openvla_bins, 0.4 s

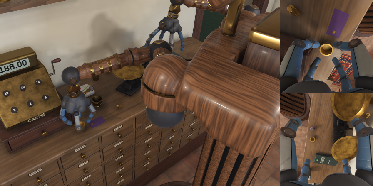R 146 -271 1481, -18 80 57, -16 -60 79, 195, tips 0 -110 179, 109 0 179, 0 109 179, -109 0 179. L -307 142 1276, -4 76 65, 98 -10 18, 68, tips 0 44 179, 44 0 179, 0 -44 179, -44 0 179. Base. Camera 973, 2 -78 -62

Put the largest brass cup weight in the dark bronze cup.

128 128 128 128 128 128 255 128 128 128 128 128 128 128 128 128 128 128 128 127 140 138 129 128 128 79 128 124 128 123 128 128 128 133 128 133 128 128 128 128 128
